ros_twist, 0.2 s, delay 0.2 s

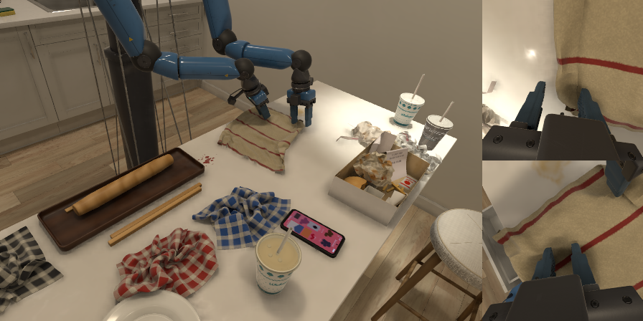R 424 240 944, 18 47 -86, 94 -35 0, 27. L 564 291 954, 26 0 -97, -97 0 -26, 50. Base. Camera 1043 -650 1560, -49 61 -63, 73 67 9

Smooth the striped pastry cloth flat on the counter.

right_twist: {linear: {x: -0.003, y: -0.002, z: -0.023}, angular: {x: 0.00, y: 0.00, z: 0.00}}
right_gripper: {position: 0.019}
left_twist: {linear: {x: 0.000, y: 0.000, z: 0.000}, angular: {x: 0.00, y: 0.00, z: 0.00}}
left_gripper: {position: 0.050}
cmd_vel: {linear: {x: 0.000, y: 0.000}, angular: {z: 0.00}}
